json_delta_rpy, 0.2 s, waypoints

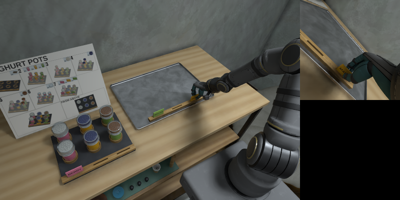R 481 -124 45, 7 0 -100, 100 3 7, 8, tips 12 29 104, 18 49 106, 4 49 105. Base. Camera 6 435 738, 58 -36 -73, -48 -88 5

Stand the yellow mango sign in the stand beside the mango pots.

{"arm": {"position": {"x": -0.2, "y": 0.1, "z": -5.2}, "rotation": {"roll": -0.1, "pitch": 0.0, "yaw": -0.1}, "grip": 0.00, "thumb": {"thumb_x": 0.0, "thumb_y": 3.0, "thumb_z": 0.0}, "index": {"index_x": 0.0, "index_y": -6.0, "index_z": 0.0}, "middle": {"middle_x": 0.0, "middle_y": -5.0, "middle_z": 0.0}}, "base": {"forward": 0.1, "left": -0.1, "turn_left": 0.0}}
